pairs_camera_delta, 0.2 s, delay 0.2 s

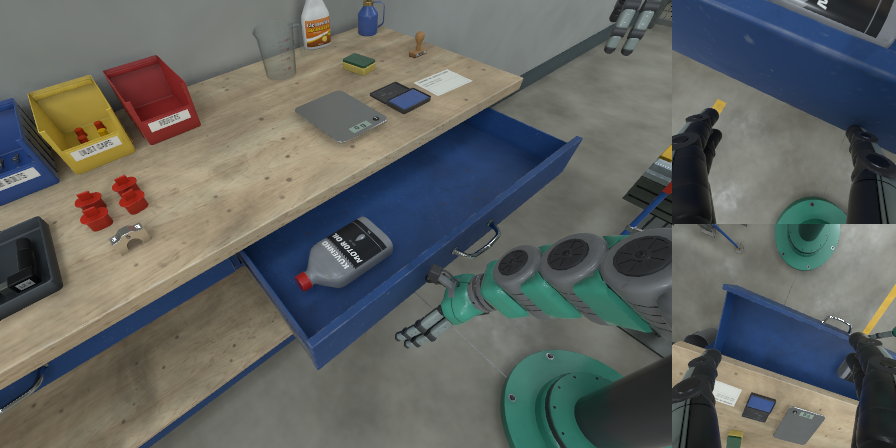R 478 -332 549, 5 65 76, -45 69 -57, 126, tips 0 -75 146, 12 74 147, -12 74 147. L 166 165 647, -45 35 82, 48 -68 56, 126, tips 0 74 146, 12 -74 147, -12 -74 146. Camera 649, -5 -65 -76

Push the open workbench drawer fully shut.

R: position x=+0 y=+0 z=+0 rotation rx=-0.1 ry=+0.0 rz=+0.0 | L: position x=-61 y=-59 z=+53 rotation rx=+7.9 ry=-11.2 rz=+8.7 thumb thumb_x=+0 thumb_y=+2 thumb_z=-1 index index_x=+0 index_y=+0 index_z=+0 middle middle_x=+0 middle_y=+0 middle_z=+0
